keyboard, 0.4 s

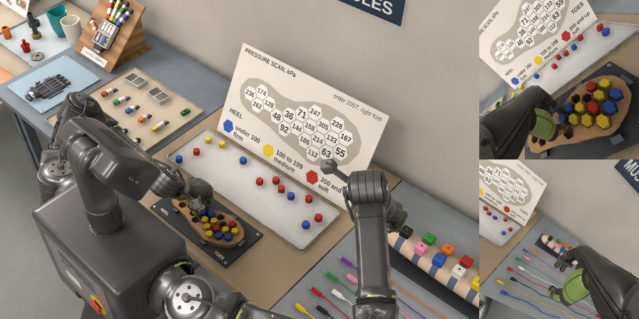R 229 1014 769, -15 98 -11, 70 18 69, 38, tips 15 21 124, 24 73 125, 6 73 125, -10 40 66, -21 39 59. L -162 1337 1110, -1 100 -1, -68 -1 -73, 8, tips 15 -30 125, 15 -62 125, 6 -44 74, -10 -40 66, -21 -39 59. Base. Camera 1373, -3 71 70, 100 4 0

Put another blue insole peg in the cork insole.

R> x1 L> r6 x8 thumb 1 -1 0 index 0 1 1 middle 0 0 -1 ring 0 0 -1 little 0 0 -1
